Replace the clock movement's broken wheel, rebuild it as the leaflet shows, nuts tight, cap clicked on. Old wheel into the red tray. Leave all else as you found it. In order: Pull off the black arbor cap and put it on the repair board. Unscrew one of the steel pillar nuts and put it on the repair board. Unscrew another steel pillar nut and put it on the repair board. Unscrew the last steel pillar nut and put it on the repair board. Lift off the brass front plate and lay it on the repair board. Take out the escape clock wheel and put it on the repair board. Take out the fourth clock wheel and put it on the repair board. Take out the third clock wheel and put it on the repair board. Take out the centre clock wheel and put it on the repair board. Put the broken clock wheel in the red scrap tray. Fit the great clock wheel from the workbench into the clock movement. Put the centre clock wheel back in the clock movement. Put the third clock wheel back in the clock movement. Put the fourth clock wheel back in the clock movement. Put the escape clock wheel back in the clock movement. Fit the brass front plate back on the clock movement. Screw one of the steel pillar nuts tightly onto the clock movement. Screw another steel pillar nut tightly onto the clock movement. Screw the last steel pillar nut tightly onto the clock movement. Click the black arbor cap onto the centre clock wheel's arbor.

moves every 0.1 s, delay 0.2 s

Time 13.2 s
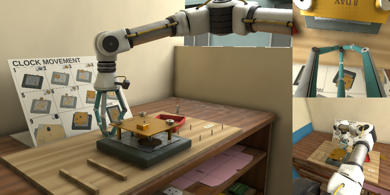C512 R468577465500600500407500463015t500487700i512507700m488507700e558483463

R501489498t500491500i507504500m493504500
R500479499501509500500i506503500
R500469499500525500500e502482496
R501460498500540500500e502474494
R503456497500548500500
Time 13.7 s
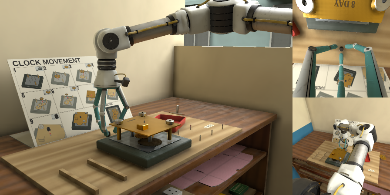C512 R468573465500600500405500467033t500477700i520512700m480512699e559480463

R507458497500550500500
R511463496500548500500
R516468496500545500500e513474502
R521473494500543500500e516473503
R525478494500542500500e520472504
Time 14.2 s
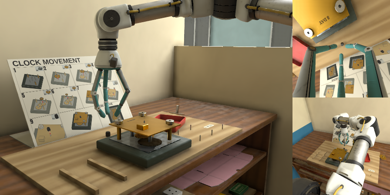C512 R470557464499600500405500531034t500477700i520512700m480512699e563468463

R530485492500543500500e525473506
R536490491499547500500e527473507
R541495489499552500500e531471506
R543500489499554499500e531472504
R542504490500553499500e529474502
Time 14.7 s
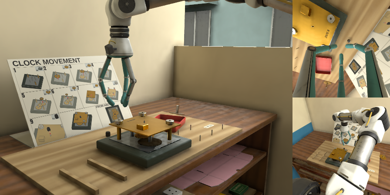C512 R482550462499600500441499581034t500477700i520512700m480512699e574455465

R534510491500546499500e519482500
R523517494500537500500e509490499
R512519496500525500500
R505518497500514500500
R502513498
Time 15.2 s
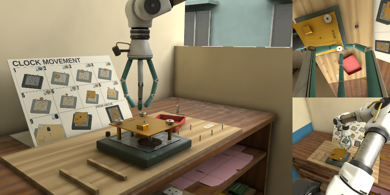C512 R496554459500600500503500600034t500477700i520512700m480512699e582447465

R501507498500502500500
hold
R500500499
hold
hold
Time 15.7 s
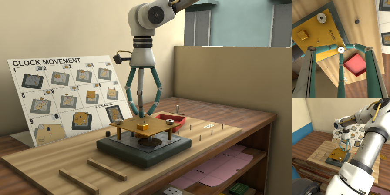C512 R497558459500600500511500599034t500477700i520512700m480512699e581448465

hold
Rt500503500i497498500m502498500
Rt500505500i495497500m504497500
Rt500505500
Rt500505500i495497500m504498500
Rt500505500i495497500m504498500
Rt500501500i495497500m504498500
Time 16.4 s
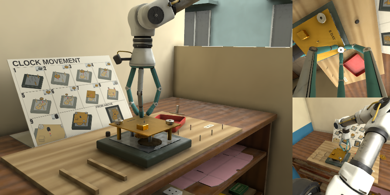C512 R497558459500600500511500599023t500482700i515509700m484509699e581448465

Ri500500499m501500500
Rt500507497i491495496m508496497
Rt500515495i484491493m515491494
Rt500516494i481489492m518490492
R501499499500497500500t500513496i485491494m514492494
R501499499500483500500
R501499499500466500500t500512497m514491495
R501499499500449500500t500513496i483491494m516490494e503517513
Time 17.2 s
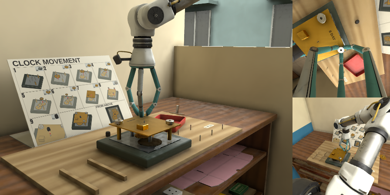C512 R496558459500600500510500600019t500484699i513507699m486508699e581448466

R501499499500438500500t500515495i481489493m518489493
R501499499500431500500t500514496i483491494m516491494e504520514
R501499499500429500500t500515495i481489493m518490493
R501499499501428500500t500517494i479488491m520488491e503521513
R500499499501428500500e503519511
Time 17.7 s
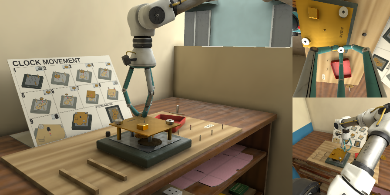C512 R497558459500600500439500579018t500484699i513507699m486508699e583455471

R500499499501428500500
R500499499500428500500i478488491e501518509
R500499500500428500500
R500499500500428500500e501517508
R500499500500428500500
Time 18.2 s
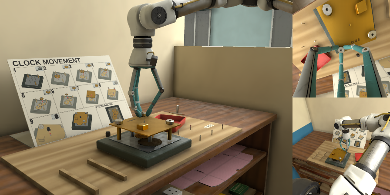C512 R497558459500600500400500490018t500485699i513507699m486508699e585462475

R499499499501428500500e499515506
R499499499501428500500
R499499499501428500500e501512505
R499499499500427500500
R499499499500427500500e501511504
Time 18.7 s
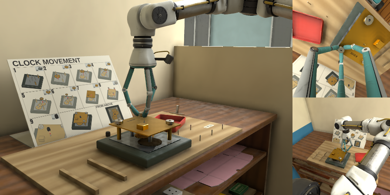C512 R497558459500600500456500410018t500485699i513508699m486508699e585468478

R499499499500428500500
R499498498500428501500
R499499498500428501500e501512504
R499499498500428500500
R499499498501428500500e499509502
